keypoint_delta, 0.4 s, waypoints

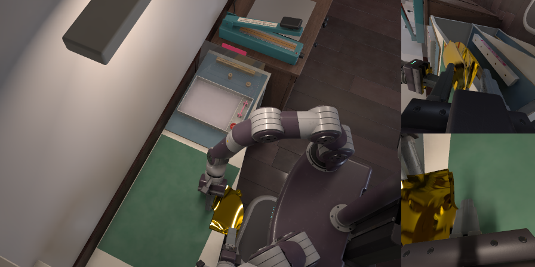R 24 1401 333, -14 80 -59, -97 1 25, 0. L 104 1401 222, 19 45 87, -9 89 -44, 50. Base. Camera 1419, 0 91 41, 100 0 0

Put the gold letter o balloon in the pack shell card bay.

R500500500 L504500511499500499499500499 B500500500
